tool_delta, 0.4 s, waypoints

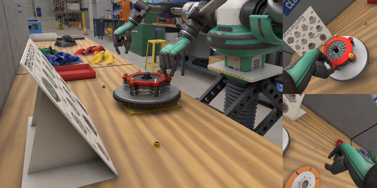R -92 181 1161, 1 100 0, -98 1 -21, 9, tips 15 29 125, 15 64 126, 6 43 74, -10 40 66, -22 39 60. L 101 221 878, 1 100 3, 92 -2 38, 1, tips 16 -36 124, 16 -59 125, 7 -45 63, -10 -43 56, -22 -42 51. Base. Camera 342, 0 32 95, 100 1 0

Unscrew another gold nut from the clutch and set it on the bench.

R500500500500500500501t500500500i500500500m500500499r500500500l501500499 L501500500502499403499t498489496i503516494m500500500r500500500l500500500 B501500500
